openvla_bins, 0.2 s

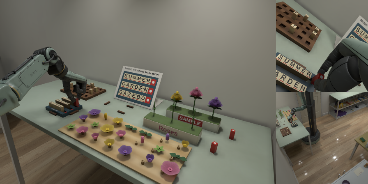R -310 31 909, -1 92 40, 58 -31 75, 2, tips 19 41 148, 21 70 150, 8 54 76, -13 51 67. Camera 445, 3 -93 -38

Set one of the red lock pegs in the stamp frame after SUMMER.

125 128 131 130 130 128 0 128 128 128 128 128 128 128 128 128 128 128 128
